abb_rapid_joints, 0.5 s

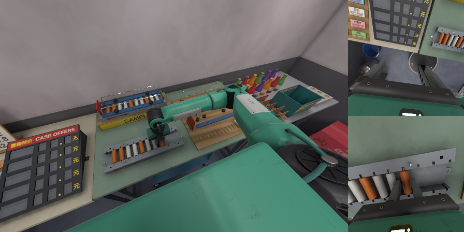R joints 70 31 -94 115 -112 85 86, 449 -75 876, 0 -1 -100, -1 -100 1, 28. L joints 19 104 -1 132 112 -94 41, 352 414 1173, 0 0 -100, 0 -100 0, 110. Torso joints 689. Base. Head -22 50. Camera 126 -27 1476, 59 -24 -77, -37 -93 0
T_ROB_R: MoveAbsJ [69.7,31.1,-93.5,115.3,-111.9,85.4,86.3], vmax, fine, tool0;
T_ROB_R: g_MoveTo 28.5;
T_ROB_L: MoveAbsJ [19.2,103.9,-1.1,132.3,112.3,-94.4,40.7], vmax, fine, tool0;
T_ROB_L: g_MoveTo 110.0;
Set_torso [689.1];
Set_base [0.0,0.0,0.0];
Set_head [-22.0,49.9];

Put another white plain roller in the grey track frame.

T_ROB_R: MoveAbsJ [72.2,40.8,-90.8,122.5,-108.3,86.8,82.9], vmax, fine, tool0;
T_ROB_R: g_MoveTo 32.6;
T_ROB_L: MoveAbsJ [19.1,104.0,-1.0,132.3,112.3,-94.3,40.8], vmax, fine, tool0;
Set_base [0.0,0.1,0.0];
Set_head [-21.9,49.9];
